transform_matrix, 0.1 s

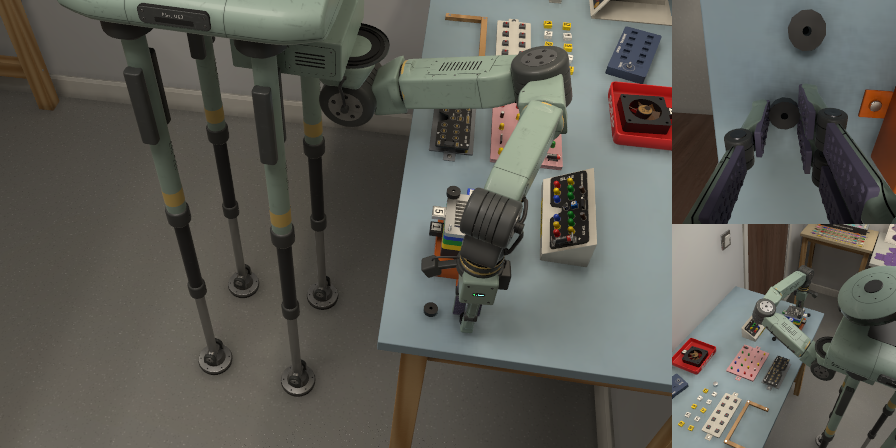R 505 -406 22, 0 0 -100, -12 99 0, 22. Base. Camera 443 -1081 1025, -15 63 -77, 98 22 0
matrix: -0.993 -0.121 0.002 0.505 -0.121 0.993 -0.001 -0.406 -0.002 -0.002 -1.000 0.022; gripper: 0.022
base: 0.000 0.000 0.000

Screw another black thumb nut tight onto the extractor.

matrix: -0.962 -0.275 0.003 0.505 -0.275 0.962 -0.001 -0.404 -0.002 -0.002 -1.000 0.042; gripper: 0.016
